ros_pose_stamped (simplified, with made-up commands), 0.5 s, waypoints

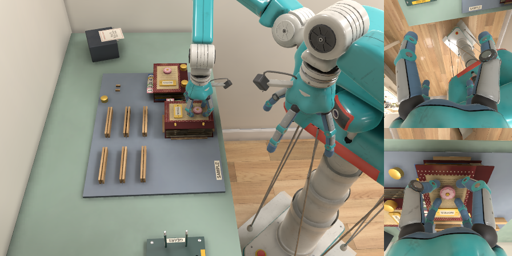R 243 -422 69, 1 -1 -100, 99 15 1, 44, tips 0 -28 123, 29 0 123, 0 29 123, -28 0 123. L 352 -35 397, 0 0 -100, 0 -100 0, 126, tips 0 73 123, 73 0 123, 0 -73 123, -73 0 123. Base. Camera 797 151 883, -45 -48 -75, -76 65 3
right_pose: {position: {x: 0.2425, y: -0.4222, z: 0.0692}, orientation: {x: 0.653, y: 0.757, z: 0.001, w: 0.005}}
right_gripper: {position: 0.0435}
right_thumb: {thumb_x: 0.0000, thumb_y: -0.0284, thumb_z: 0.1228}
right_index: {index_x: 0.0290, index_y: 0.0000, index_z: 0.1226}
right_middle: {middle_x: 0.0000, middle_y: 0.0285, middle_z: 0.1230}
right_ring: {ring_x: -0.0282, ring_y: 0.0000, ring_z: 0.1230}
left_pose: {position: {x: 0.3516, y: -0.0354, z: 0.3966}, orientation: {x: 1.000, y: 0.000, z: -0.001, w: 0.001}}
left_gripper: {position: 0.1261}
left_thumb: {thumb_x: 0.0000, thumb_y: 0.0727, thumb_z: 0.1231}
left_index: {index_x: 0.0728, index_y: 0.0000, index_z: 0.1231}
left_middle: {middle_x: 0.0000, middle_y: -0.0728, middle_z: 0.1231}
left_ring: {ring_x: -0.0728, ring_y: 0.0000, ring_z: 0.1231}
base: {forward: 0.0000, left: 0.0000, turn_left: 0.000}

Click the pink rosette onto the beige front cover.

right_pose: {position: {x: 0.2420, y: -0.4220, z: 0.0671}, orientation: {x: 0.657, y: 0.754, z: 0.001, w: 0.004}}
right_gripper: {position: 0.0282}
right_thumb: {thumb_x: 0.0000, thumb_y: -0.0215, thumb_z: 0.1229}
right_index: {index_x: 0.0226, index_y: 0.0000, index_z: 0.1226}
right_middle: {middle_x: 0.0000, middle_y: 0.0201, middle_z: 0.1230}
right_ring: {ring_x: -0.0194, ring_y: 0.0000, ring_z: 0.1230}
left_pose: {position: {x: 0.3520, y: -0.0366, z: 0.3971}, orientation: {x: 1.000, y: 0.000, z: -0.001, w: 0.000}}
base: {forward: -0.0003, left: 0.0000, turn_left: 0.000}
